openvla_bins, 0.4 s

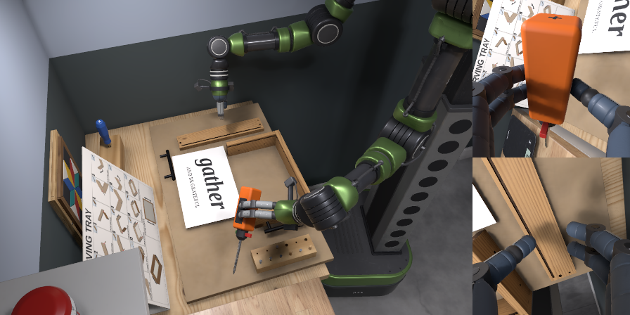R -52 -167 1412, 2 57 82, -1 -82 57, 32, tips 0 -25 145, 12 24 147, -12 24 146. L 34 139 1007, -83 7 55, 55 26 79, 36, tips 0 26 144, 12 -27 146, -12 -27 146. Base. Camera 1951, -3 -64 -77

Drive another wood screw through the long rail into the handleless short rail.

128 128 128 128 128 128 64 128 128 128 128 128 128 128 128 128 146 120 118 174 98 111 42 128 128 128 128 128 128 128 128 128 128 128 128
